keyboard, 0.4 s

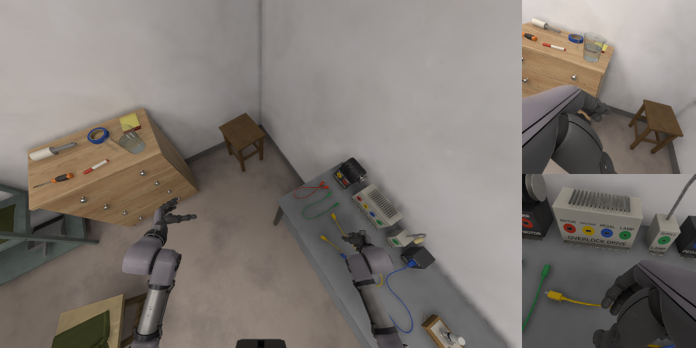R 397 844 74, -41 87 27, 91 36 22, 28, tips 15 26 125, 22 69 125, 5 68 126, -11 40 66, -27 38 59. L -299 666 161, 53 67 52, 80 -21 -56, 96, tips 15 12 123, 26 -105 124, 5 -106 125, -16 -106 122, -40 -102 103. Base. Head 0 65. Camera 938, 0 91 42, 100 0 0

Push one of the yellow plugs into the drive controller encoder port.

R> a19 f28 w66 i5 q4 l20
